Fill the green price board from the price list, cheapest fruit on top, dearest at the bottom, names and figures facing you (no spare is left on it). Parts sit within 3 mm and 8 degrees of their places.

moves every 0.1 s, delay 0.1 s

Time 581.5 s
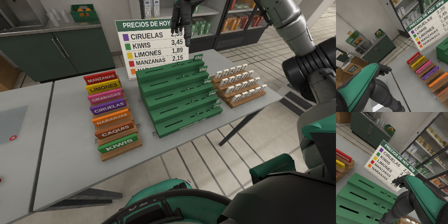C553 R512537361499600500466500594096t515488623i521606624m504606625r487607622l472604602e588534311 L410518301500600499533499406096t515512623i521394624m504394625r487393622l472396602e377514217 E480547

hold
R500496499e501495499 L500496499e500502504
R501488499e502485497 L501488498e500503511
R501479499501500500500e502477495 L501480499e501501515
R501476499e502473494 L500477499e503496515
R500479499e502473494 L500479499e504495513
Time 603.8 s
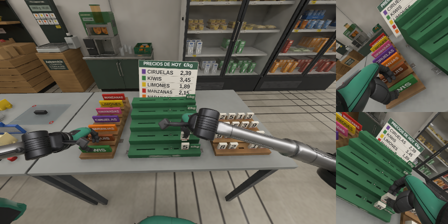C542 R513598325496600507501493600007t515536624i523558625m506559625r490543555l478542551e595565274 L414615322501600506503506400028t515474625i524432625m506432625r490460566l478460560e372525234 E506538

R488524499
R497524499
R500519500
R500514500500500500500
R500507499
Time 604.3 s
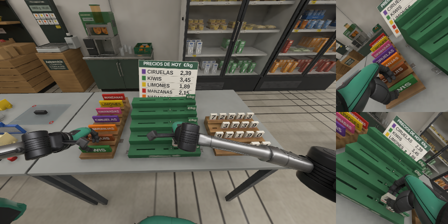C542 R508609325496600508501492600007t515536624i523558625m506559625r490543555l478542551e592570274 L413615322501600506503506400028t515474625i524432625m506432625r490460566l478460560e372525234 E506538

hold
hold
R500500500
hold
R501502500500500499500
R502503500
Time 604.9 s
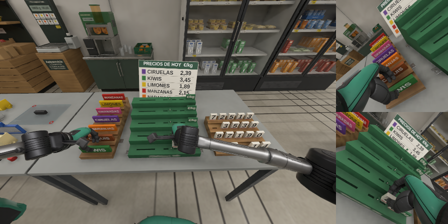C542 R508611325496600508501492600007t515536624i523558625m506559625r490543555l478542551e592570273 L413615322501600506503506400028t515474625i524432625m506432625r490460566l478460560e372525234 E506538

R501504500
R501505499499501500500
R500505499
R500505500
R500505500
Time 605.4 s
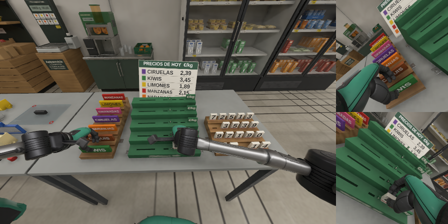C542 R508614325497600507502493600007t515536624i523558625m506559625r490543555l478542551e592571273 L413615322501600506503506400028t515474625i524432625m506432625r490460566l478460560e372525234 E506538

R500506500
R500507500
R499506499
R500504499
R500501500
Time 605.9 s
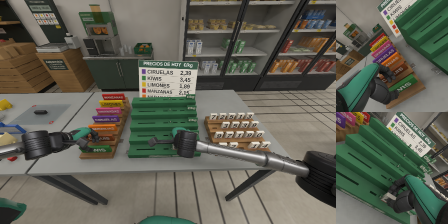C542 R508617325497600507502493600007t515536624i523558625m506559624r490543555l478542551e592572272 L413615322501600506503506400028t515474625i524432625m506432625r490460566l478460560e372525234 E506538

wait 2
R500500500t500507498i499496499m500497499
R500499500t500501500i500500501m500499500
R500498500t500499500i500501500m500501500
R500496500t500499500i500502500m500502500
R500491500t500498499i500502499m500502499
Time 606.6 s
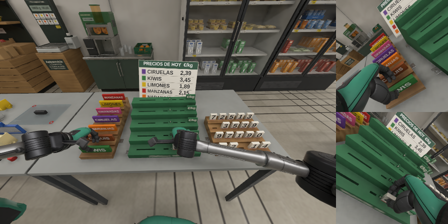C542 R508616325497600507502493600011t515534624i523560625m506560625r490543555l478542551e592571273 L413615322501600506503506400028t515474625i524432625m506432625r490460566l478460560e372525234 E506538

R501486501t500498500i500503500m500503500
R505480502t500496500i500503500m500503500r500500501
R511475504t500496500i500503500r500499502l500499501
R522475510m500502500r500498506l501498505
R533479515i500502500r500499504l501497505
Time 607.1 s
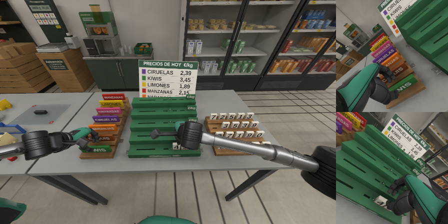C542 R514605327497600507502493600019t514530624i523564625m506564625r490541558l478541552e596566273 L414615322501600506503506400028t515474625i524432625m506432625r490460566l478460560e372525234 E506538

R541485517r500499507l501499505e528487483
R544490519l500500504
R545494519
R545496520r500500502l500500502
R545499520
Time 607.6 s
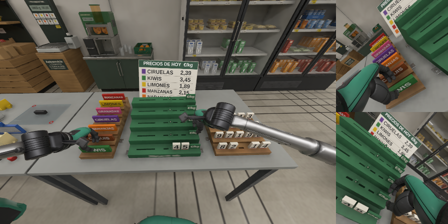C542 R537600337497600507501493600021t514529624i523565625m506565625r490540565l478539559e610558263 L413615322501600506503506400028t515474625i524432625m506432625r490460566l478460560e372525234 E506538

R545500519
R545502519
R545504519
R543506519501499501500
R541507518
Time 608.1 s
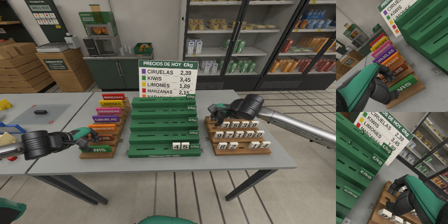C542 R561602348496600507501493600021t514529624i523565625m506565625r490540566l478539559e617554254 L413615322501600506503506400028t515474625i524432625m506432625r490460566l478460560e372525234 E506538

R536508515
R531509513
R524511510
R517512507
R509512504
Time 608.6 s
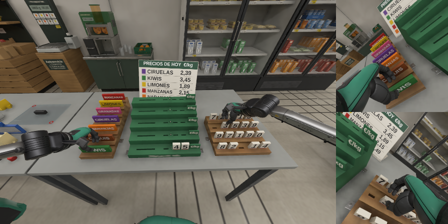C542 R576607354496600508500492600021t514529624i523565625m506565625r490540566l478539559e619553251 L413615322501600506503506400028t515474625i524432625m506432625r490460566l478460560e372525234 E506538

R502511501
R499507500
hold
hold
hold
R499502498499501499500t501503500i500496500m500496500
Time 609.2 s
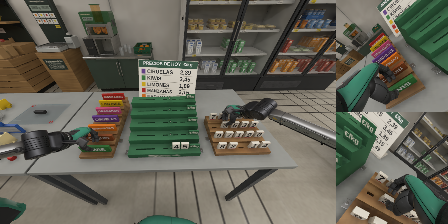C542 R577610355496600508501492600020t515529624i523565625m506565625r490540566l478539559e618554252 L413615322501600506503506400028t515474625i524432625m506432625r490460566l478460560e372525234 E506538

R498504497
R498504498i500496500m500496500
R499503499t500503500i500496500m500496500
Ri500496500m500496500
Ri500495500m500496500
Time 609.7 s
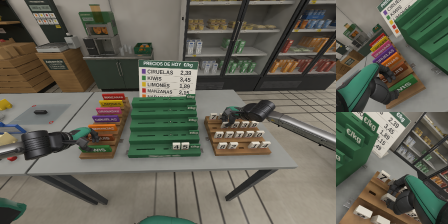C542 R576612354497600507501493600010t515533624i524559625m506559625r490540566l478539559e618555252 L413615322501600506503506400028t515474625i524432625m506432625r490460566l478460560e372525234 E506538

Rt500498500i500495500m500501500
Rt500502500i500499500m500499500
Rt501509497i499498498m500497498r500500498l501500499
Rt502516495i499496497m499494497r500500497l501500497
R500498500i499494497m499494497
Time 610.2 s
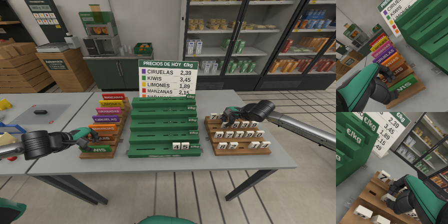C542 R576612354497600507501493600008t515535623i524557625m506557624r490540564l479539558e618555252 L413615322501600506503506400028t515474625i524432625m506432625r490460566l478460560e372525234 E506538

R500495500t501513496i499493498r500500497l501500497
R499489499r500500497
R496484498l500500498
R486481495r500500497l500500498
R476481492
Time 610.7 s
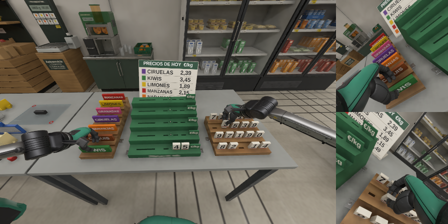C542 R573606353497600507501493600007t515535623i524557625m506557624r491540560l479539554e618553252 L413615322501600506503506400028t515474625i524432625m506432625r490460566l478460560e372525234 E506538

R466480488r499501497l500501498
R459480486
R456482485
R455485484r500501499l500501499
R455487484
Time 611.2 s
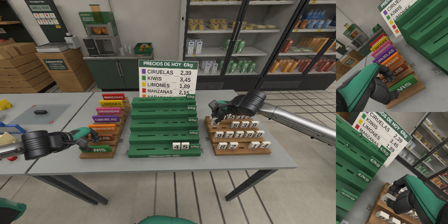C542 R552596345497600507501493600007t515535623i524557625m506557624r490541557l479541552e615554258 L413615322501600506503506400028t515474625i524432625m506432625r490460566l478460560e372525234 E506538

R455488484
R454490483r500501499l500501499
R454492483
R453494483
R453497483
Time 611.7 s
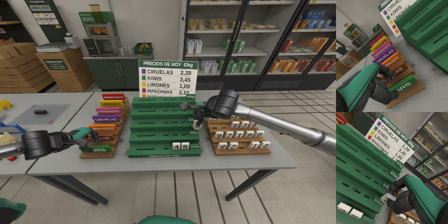C542 R527591336497600507501493600007t515535623i524557625m506557624r490542556l478542551e604557270 L413615322501600506503506400028t515474625i524432625m506432625r490460566l478460560e372525234 E506538

R454501483
R454506483
R457511485
R461517486
R469522488e477504511
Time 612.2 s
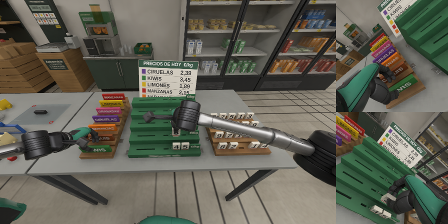C542 R503596327497600506502494600007t515535623i524557625m506557624r490542556l478542551e587562281 L413615322501600506503506400028t515474625i524432625m506432625r490460566l478460560e372525234 E506538

R478526492e485501508
R487525495e491503503
R494523497e496502501
R498518499e500498501
R500513500501500500500e501497501
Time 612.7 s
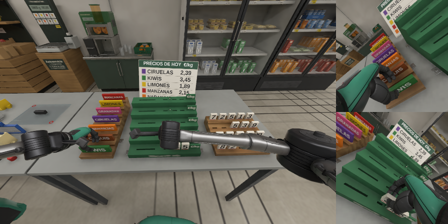C542 R496609325497600506502494600007t515535623i524557625m506557624r490542556l478542551e582563283 L413615322501600506503506400028t515474625i524432625m506432625r490460566l478460560e372525234 E506538

R500507500e501498501
hold
hold
hold
hold
hold
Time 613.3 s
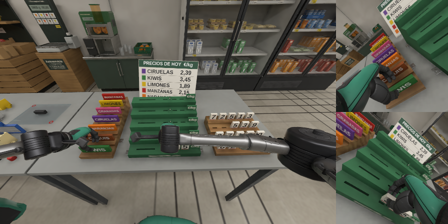C542 R496610325497600507502493600007t515535623i524557625m506557624r490542556l478542551e582562284 L413614322501600506503506400028t515474625i524432625m506432625r490460566l478460560e372525233 E506538

R499501500498498501500
R499503500496497501500t500512496i498492497r500501499
R500504500
R500505499
R500505499
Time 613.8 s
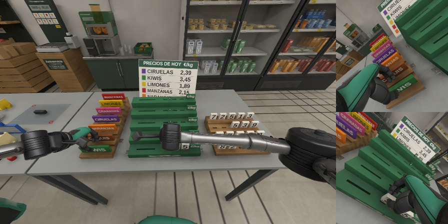C542 R496612324496600503499497600007t515535623i523557625m506557624r490543555l478542551e583562283 L413614322501600506503506400028t515474625i524432625m506432625r490460566l478460560e372525233 E506538

R499505499
R500506500
R500506500
R500506500
R500506500
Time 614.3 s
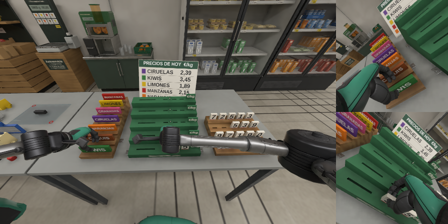C542 R495615324496600503499497600007t515535623i523557625m506557624r490543555l478542551e582564283 L413614322501600506503506400028t515474625i524432625m506432625r490460566l478460560e372525233 E506538

hold
R500501500
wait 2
R500500500t501506498i499496499m500497499 L499503501t500494500i500505500m500505500
R500499500t501500500i500499500m500499500 L497507501500500501500
R500497500t500499500i500501500m500501500 L498509501t500495500i500505500m500505500
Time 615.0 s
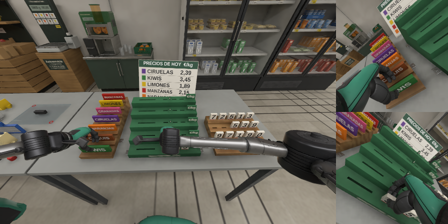C542 R495616324496600503499496600008t515534623i523557625m506558625r490543555l478542551e582564283 L413615322500600507503506400022t515471625i524434626m506434625r490460566l478460560e372525234 E506538

R500495500t500499500i500502500m500502500 L500510500t500495500i500505500m500505500
R500491500t500499500i500503500m500503500 L500508499t500495500i500505500m500505500
R501486500t500498500i500503500m500503500 L500505499t500495500i500506500m500505500
R506479501t500497500i500505500m500504500r500499501l500499501 L500502500t500499500i500506500m500505500
R513474503m500504500r500499502l501497503 Lt500496498i500502499m500502499
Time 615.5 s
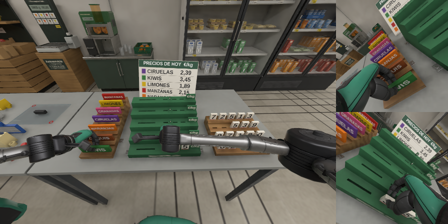C542 R496611324496600504499496600015t515531624i523561625m506561625r490543556l478542551e584561283 L413619322500600507503507400009t515466625i524441626m506441626r490460566l478460560e372527236 E506538

R527476507i500503500r500499505l501498505 Lt501489496i499504498m500503498r500500498l501500498
R539481509500501500500t500499500r500499504l500499503 Lt502482494i498506497m500505497r500500497
R547487510t500499501r500499506l500501504 Lt501482494i498508497m500507497r500500497l501500497
R550493511r500499505l500500503 Lr500500497
R551498512501501500500r500499504 L500498500m499508496r500500497l500500498
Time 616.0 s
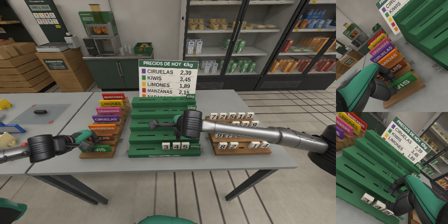C542 R515601329496600504500496600021t515529624i523565625m506565625r490541563l478540556e601554275 L413619322500600506503506400007t515464624i523442625m507441625r490460563l479460557e372527236 E506538

R551501512l500500502 L500495500t502484494r500500497l500500498
R551503511501500499500r500500501 L500489500r500500497l500500498
R551505511l501500501 L502484500
R549507511501501500500l501499501 L510482500r500499497l500499498
R546509510 L521482501
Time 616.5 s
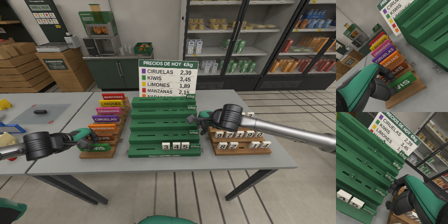C542 R542602335497600506500494600021t515529625i523565625m506565625r490540566l479540559e616549258 L413614322500600506503506400007t515464624i523442625m506442625r490460559l479460554e372525234 E506538

R541511509 L532486502
R535512508 L541491502m500507497r499499499l500499498
R527514506 L546496502
R519514504 L547498502
R511513502 L546499502i499509497r500498499
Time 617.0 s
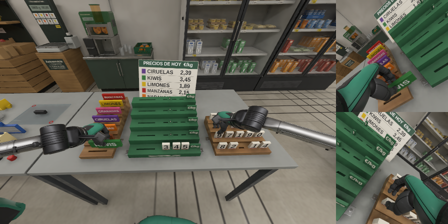C542 R562610340497600507501493600021t515529625i523565625m506565625r490540566l479539560e621548250 L436609323500600506503506400007t515464624i523442625m507442625r490459557l478458551e372535246 E506538

R504511501 L546500501
R500507500 L545501501e515531538
L543501502
L539501502
L535502500
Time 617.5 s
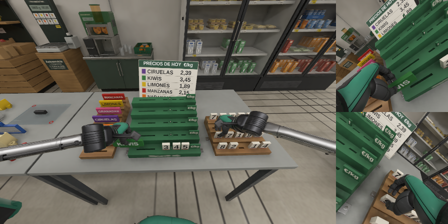C542 R563613340497600507501493600021t515529625i523565625m506565625r490540566l479539560e621549250 L458610324500600506503506400007t515464624i524442625m507442625r490457556l478458551e381552265 E506538

L529502500
L523501501500499500500
L517501501
L513500500
L507500500
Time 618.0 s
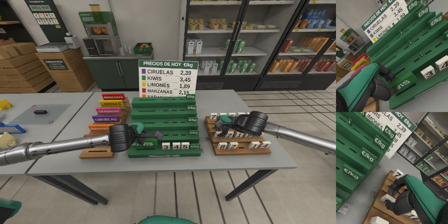C542 R563613340497600507501493600021t515529625i523565625m506565625r490540566l479539560e620549250 L472611324499600506503506400007t515464624i524442625m507442625r490457556l478458551e389560274 E506538

hold
hold
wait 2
L499501498500500498500
L498502496500500496500
L498502497501500496500
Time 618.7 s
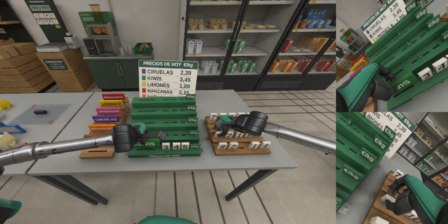C542 R563613340497600507501493600021t515529625i523565625m506565625r490540566l479539560e620549250 L472611324501600506503506400007t515464624i524442625m507442625r490457556l478458551e388560273 E506538

L498502499
L499505499500500499500
L499508500500500499500
L498507500
L497504500
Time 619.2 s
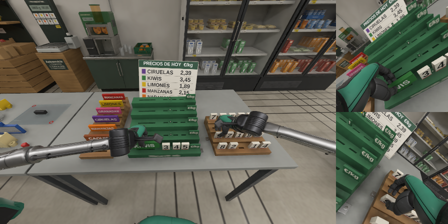C542 R563613340497600507501493600021t515529625i523565625m506565625r490540566l479539560e620549250 L471614323505600507504507400007t515464624i524442625m507442625r490457556l478458551e387560271 E506538

L499503500500500501500
L502503500500500503500e505501507
L503504500500500504500
L503505500500500503500
L502506499
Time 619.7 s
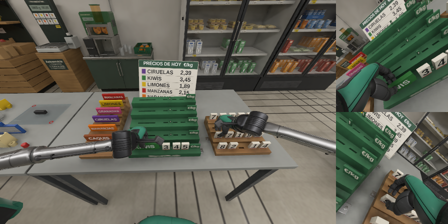C542 R563613340497600507501493600021t515529625i523565625m506565625r490540566l479539560e620549250 L472616323501600507503507400007t516464624i524442625m507442625r490457556l478458551e389561273 E506538

L501505499
hold
L500501500
hold
Lt503484494m499508496
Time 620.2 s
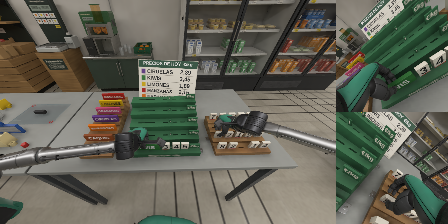C542 R563613340497600507501493600021t515529625i523565625m506565625r490540566l479539560e620549250 L472618323500600507503507400007t516464624i524442625m506442625r490457556l478458551e390562274 E506538

Rt500504500i500498500m500498501 Lt502488496i498507497m499506497
R500502500501500499500t500506500i500495500m500496501 L500500500t501496499i499502499m500502499
R501505499t500506500m500495500 L500499500t500501500i500499500m500499500
R500505499t500506500i500495500m500494500 L500498500t500501500i501499500m500499500
R500503500t500505500i500495500m500494500 L500496500t500501500i500498500m500498500
Rt500500499i500497500m500500499 L500491500t500502500i500498500m500498500
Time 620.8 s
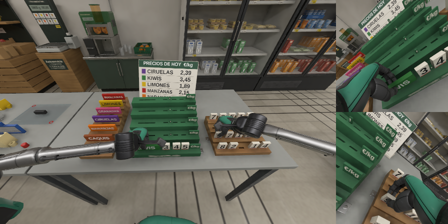C542 R563615340497600508501492600009t515535625i523559626m506559626r490540566l479539560e620550250 L472617323500600507503507400011t515466624i524440625m506440625r490457556l478458551e390562274 E506538

Rt501508497i500498499m500498498l500500499 L499486500t500505500i500494500m500495500r500501501l500501501
Rt502514495i499496498m500495497r500500497l500500497 L497479502i500495500r500501502
Rt502518494i499493497m500492497 L492474506r500502506l501502505
Rt502516495r500500497l501500497 L480475513r500501504l501501504
Rr500500497l501501498 L470477520t500501500l501502504
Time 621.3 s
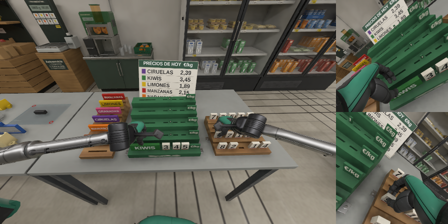C542 R563615340497600508501492600007t515537624i524558625m507559625r491540563l479539557e620550250 L467606326500600507503507400021t515471624i524434625m506435625r490459561l479460555e386556272 E506538

R500498500l501501498 L463482525r500500502l500500504
R500496500r500500497l500500498 L460487527l500500504
R499489500 L459491527r500500502l500500502
R496481500r499500497l500500498 L459493527r500500502
R489474500 L459495527500500501500r500500502
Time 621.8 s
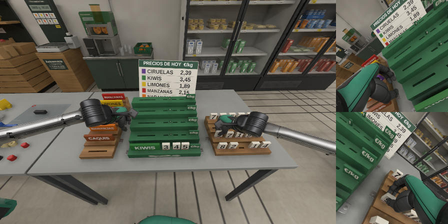C542 R562610340497600508501492600007t515537624i524558625m507559625r490540559l479540553e621549249 L446599341500600507503507400022t515471624i524434625m506435625r490459564l478461559e378546262 E506538

R480471500 L459497528r500500502
R469469500499500501500r500501499l500501499 L459500528500500500500l501500501
R460470499 L458502527
R454474498 L460504526
R451479499r500501499l500501499 L462505525
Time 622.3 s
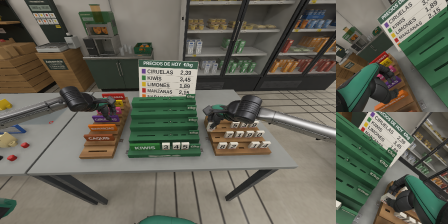C542 R545595339496600507501493600007t515537624i524558625m507559625r490541557l478541552e615548260 L424600356500600506503506400022t515471624i524434625m506435625r490459566l479461560e376543258 E506538

R450487498 L467507522
R452494498 L473510518r500501500
R458504498r500502499 L482514512e502501505
R466513498 L491517506
R479520499 L496514503
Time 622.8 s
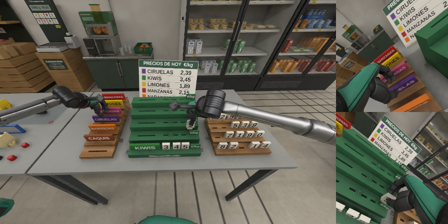C542 R521594338497600506501494600007t515537624i524558625m507559625r490543556l478542551e601551275 L412606364500600506503506400022t515471624i524434625m506435625r490460566l479461560e377544260 E506538

R491522499 L499512500
R497520499 L501506499
R500515499
R500508499
hold
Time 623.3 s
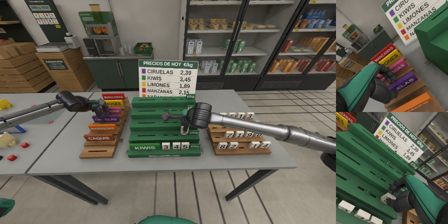C542 R518603338496600507501493600007t515537624i524558625m507559625r490543556l478542551e599555276 L411609364500600506503506400022t515471624i524434625m506435625r490460566l479461560e377545261 E506538

R500499500
hold
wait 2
R500499501500500499500
R499498502500500498500
R499500501
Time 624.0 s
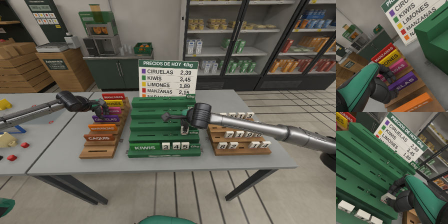C542 R518603338498600507501493600007t515537624i524558625m507559625r490543556l478542551e598555277 L411609364500600506503506400022t515471624i524434625m506435625r490460566l479461560e377545261 E506538

R499503501
R500505500 L500500500
R500505500
R500505500
R500506499t503515495i498492497m499492496
